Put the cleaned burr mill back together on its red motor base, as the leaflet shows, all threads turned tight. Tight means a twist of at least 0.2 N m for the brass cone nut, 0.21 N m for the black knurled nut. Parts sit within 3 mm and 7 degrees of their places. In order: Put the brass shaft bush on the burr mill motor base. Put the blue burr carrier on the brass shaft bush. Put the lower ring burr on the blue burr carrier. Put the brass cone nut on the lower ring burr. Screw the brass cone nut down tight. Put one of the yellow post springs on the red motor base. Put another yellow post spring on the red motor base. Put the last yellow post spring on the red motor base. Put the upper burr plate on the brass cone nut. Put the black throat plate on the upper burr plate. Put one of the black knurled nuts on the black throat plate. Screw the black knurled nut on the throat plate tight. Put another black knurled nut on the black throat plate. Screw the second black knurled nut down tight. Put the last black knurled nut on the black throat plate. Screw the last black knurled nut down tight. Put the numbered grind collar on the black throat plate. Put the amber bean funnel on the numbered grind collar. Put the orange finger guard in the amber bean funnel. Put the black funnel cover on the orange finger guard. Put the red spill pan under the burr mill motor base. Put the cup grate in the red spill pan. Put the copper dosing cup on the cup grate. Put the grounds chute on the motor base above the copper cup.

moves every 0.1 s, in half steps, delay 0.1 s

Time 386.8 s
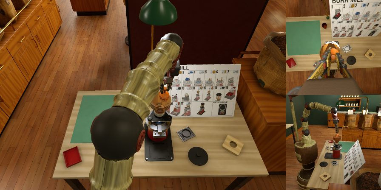C549 R520665407500598518600500500016e483586298

R492552496
R500546497
R502532496
R501518494
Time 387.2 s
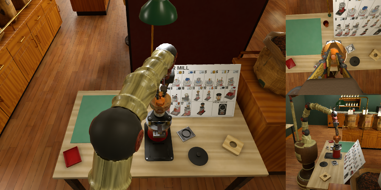C549 R517676407499598518600501501016e482587299

R499508496
R500502497
hold
hold
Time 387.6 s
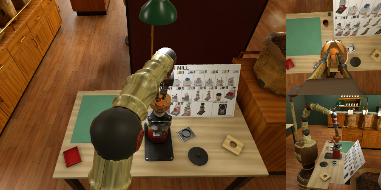C549 R517679407499598518600501501016e482588299

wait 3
R502496496
R503496495
hold
hold
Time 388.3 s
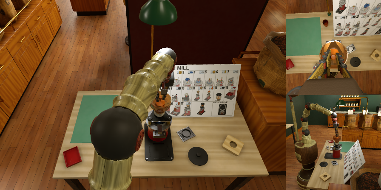C549 R517679407499598518600501501016e482588299

hold
R500498497
R500500497
R500504497
R500506497
R502508496
